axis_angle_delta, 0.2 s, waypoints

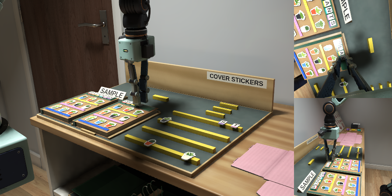R 554 148 61, -1 0 -100, 99 10 -1, 20. Camera -84 -603 400, 63 71 -33, 73 -68 -6

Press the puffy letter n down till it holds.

position: 0.0 0.0 0.0; rotation: -0.79 -0.54 -0.29 0.1; gripper: 1.4
